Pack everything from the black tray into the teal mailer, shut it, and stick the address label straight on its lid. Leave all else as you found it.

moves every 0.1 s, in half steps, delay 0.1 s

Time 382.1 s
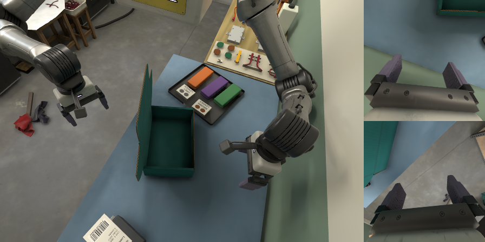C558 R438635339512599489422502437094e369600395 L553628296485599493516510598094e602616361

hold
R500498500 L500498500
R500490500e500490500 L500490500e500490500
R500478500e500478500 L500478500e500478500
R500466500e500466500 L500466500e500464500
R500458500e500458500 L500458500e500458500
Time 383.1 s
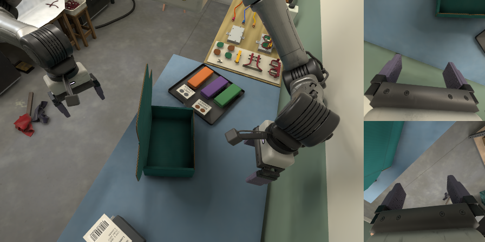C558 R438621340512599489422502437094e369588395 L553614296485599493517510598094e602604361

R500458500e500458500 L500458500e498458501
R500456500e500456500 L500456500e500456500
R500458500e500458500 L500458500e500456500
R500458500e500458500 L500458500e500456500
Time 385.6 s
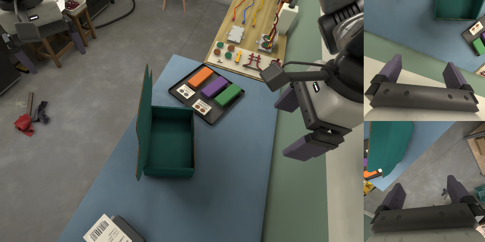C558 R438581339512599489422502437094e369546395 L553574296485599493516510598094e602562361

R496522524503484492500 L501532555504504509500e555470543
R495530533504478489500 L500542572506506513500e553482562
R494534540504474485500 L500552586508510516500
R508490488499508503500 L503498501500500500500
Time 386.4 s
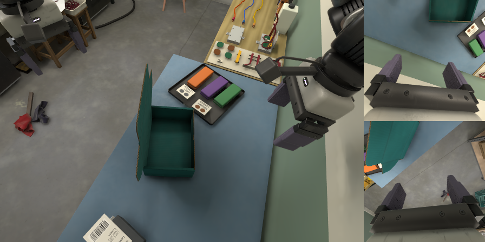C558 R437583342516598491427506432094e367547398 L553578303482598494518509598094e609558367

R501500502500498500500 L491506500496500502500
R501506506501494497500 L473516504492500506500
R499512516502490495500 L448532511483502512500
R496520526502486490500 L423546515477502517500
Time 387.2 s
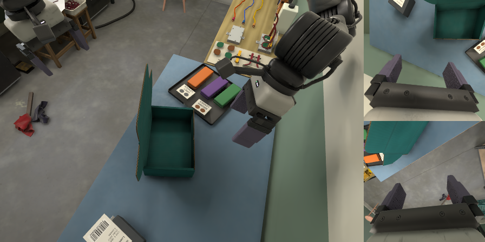C558 R437589349526596496439514422094e364549406 L536590308467592478518529594094e603570377

R496530548500474480500 L519548595513510514500
R497530550497474479500 L527548598517512512500
R497528552495474480500 L527548598517512512500
R496526553495476480500 L525546598517512512500
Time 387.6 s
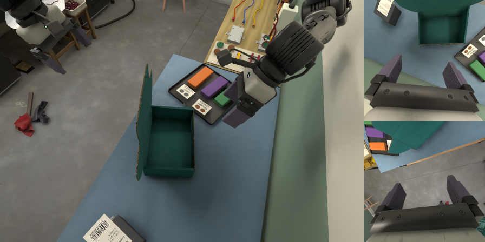C558 R436595359539592502457520412094e360551416 L538600326456589487521524595094e608570396

R496524554493478479500 L525546598517512512500
R495524555490478478500 L527548598517512512500
R493522556490478478500 L527548598517512512500
R494518558487480477500 L525546598517512512500
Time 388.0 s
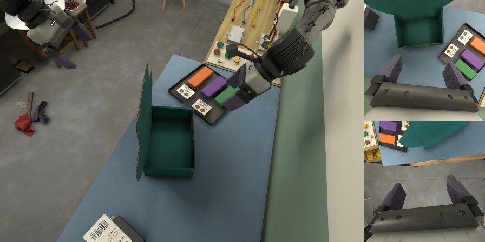C558 R435601370552585505476520405094e356551428 L543610347448585501528516595094e614565413

R494516558486482478500 L525546598517512512500
R493514561484482479500 L527546598517512512500
R491512557482484480500 L527546598517512512500
R491508553481488482500 L527546598517512512500
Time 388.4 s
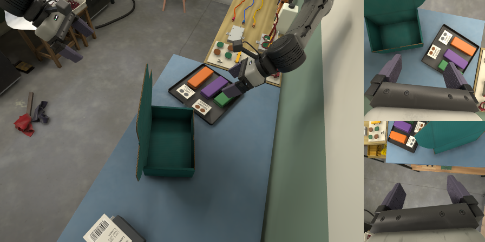C558 R434604382564577505492513401094e353549441 L548619367441579515535507593094e616559427

R491506544483490486500 L524542590514512511500
R494504531487494491500 L520534572512510508500
R495502518493496494500 L513522547509506505500
L507510521
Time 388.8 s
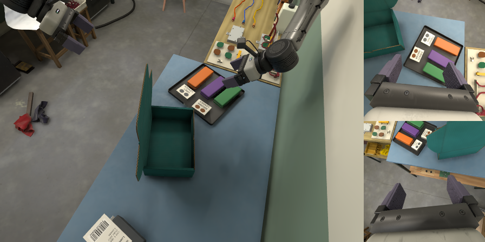C558 R432606392571570501500501400094e351545451 L553628385437572528542501591094e617554435

hold
hold
L500500500
B501500501
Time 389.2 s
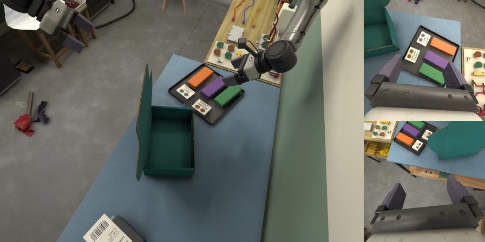C558 R432606393572569500500500400094e350545452 L554629388437571530543500590094e617554436

B503500506
B506500514
B509500523
B513500532
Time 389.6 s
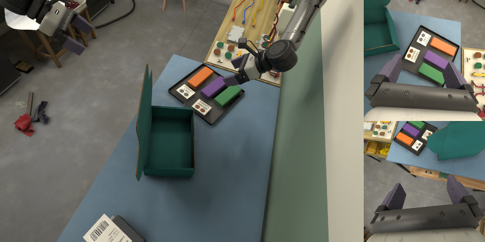C558 R432606390572569502503500400094e350545449 L555629388436571528540500592094e616554437

B517499540
B521499547
B524498554
B527496561
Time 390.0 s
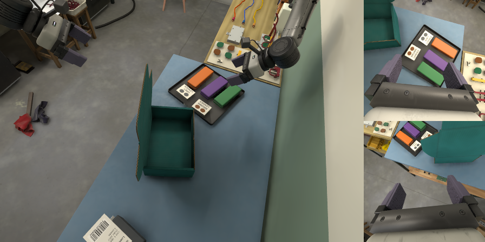C558 R435606376571570511515500401094e347545427 L557629389433571521529500596094e613554444

B531495567
B534493571
B536490576
R498500501 B537488580
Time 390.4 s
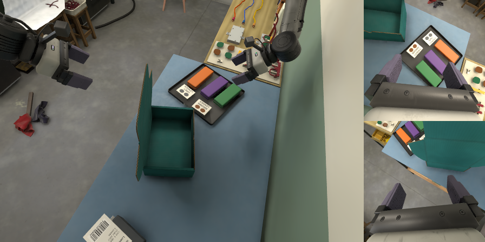C558 R443606351567569526536500407094e346545378 L559629391430571505507500600094e600554458

B539485584
B540482586
B540479587
B538477588
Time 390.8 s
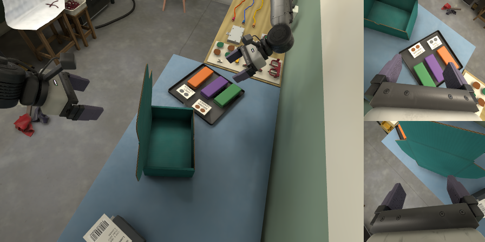C558 R451606329560569540555500417094e350545341 L556629393431571490486500599094e585554466

L500500500 B536474588
B534472587
B532471585
B529471583
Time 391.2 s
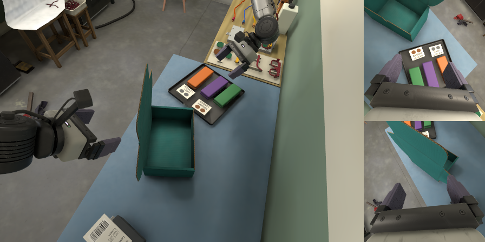C558 R463606308548569554574500433094e362545293 L549629395435571473462500592094e559554473

B525471579
B522471575
B519472570
B515474564
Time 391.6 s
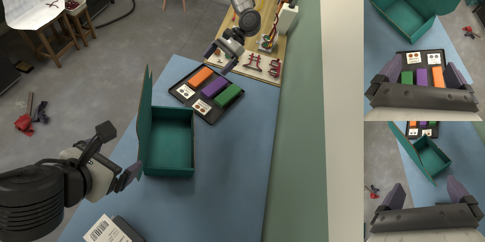C558 R474606293535569563587500451094e380545255 L539629397443571460442500582094e531554475

B512477558
B510480551
B508482544
B505485537
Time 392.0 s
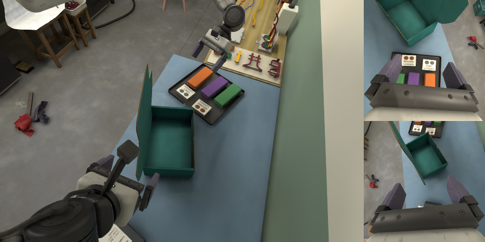C558 R483606285524569568594500466094e397545231 L529629398450571451430500571094e508554474

B504489529
B503493520
B501496511
hold
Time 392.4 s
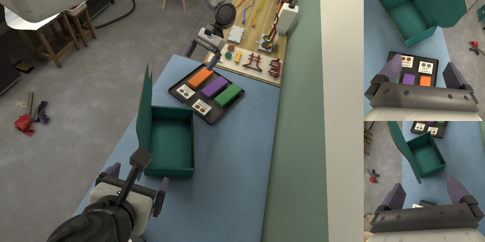C558 R487606282519569569596500473094e407545221 L525629399454571447424500566094e496554472

hold
hold
hold
hold
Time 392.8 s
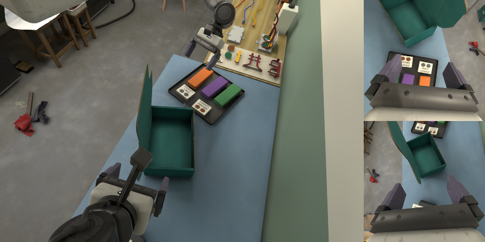C558 R487606283519569569596500473094e407545221 L524629399454571447424500565094e495554473

hold
L500504504500506500475
L500508509500514500500
L500516513500524500500
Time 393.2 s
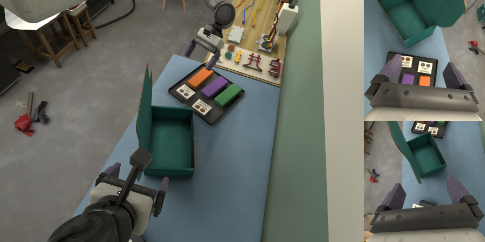C558 R486606283519569569596500473094e407545221 L524630400453571448426500567094e495554473

L498522519500532500500
L499526522500536500500
L500526524500540500500
L500526524500540500500
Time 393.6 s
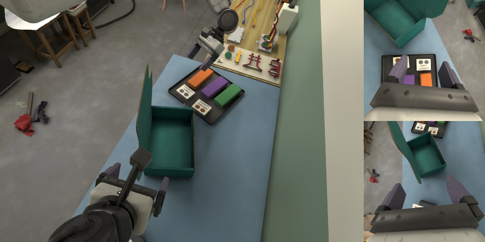C558 R487606283519569569596500473094e407545220 L524634404442571460443500582069e503555472

L501524526500540500500
L501524526500540500500
L503524525502542499500
L502524523502542499500
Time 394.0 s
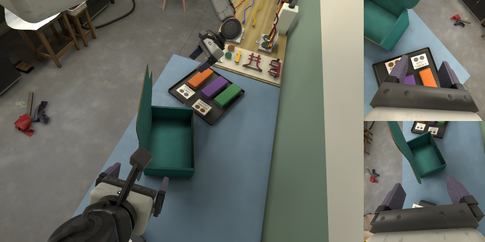C558 R487606283519569569596500473094e407545220 L524639409433571478469500595069e513557470

L503524525500540500500
L505524524501540502500
L504522522501540502500
L506522522500540500500
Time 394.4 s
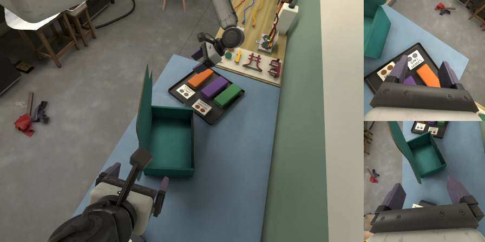C558 R487606283519569569596500473094e407545221 L525645414430571501502500600069e522560466

L505522524500540500500
L506520523500542500500
L507520521502542499500
L507520519500540500500
